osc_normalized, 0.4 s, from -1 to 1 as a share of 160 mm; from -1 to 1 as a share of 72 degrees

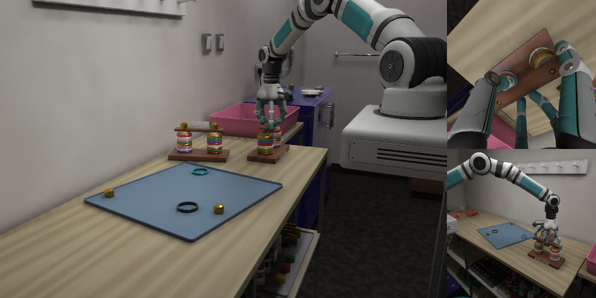R 552 -468 134, 0 0 -100, 100 8 0, 30, tips 0 -25 147, 89 -29 145, 13 18 145, -13 18 145, -89 -29 145. Base. Camera 36 965 443, 43 -86 -27, -89 -45 0

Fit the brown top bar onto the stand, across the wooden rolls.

[0.001, 0.003, -0.062, 0.000, 0.000, 0.000, 0.80, 0.000, 0.000, 0.000, 0.000, 0.000, 0.000, 0.006, 0.004, 0.001, 0.000, 0.000, 0.000, 0.000, 0.000, 0.000, 0.000, 0.000, 0.000]
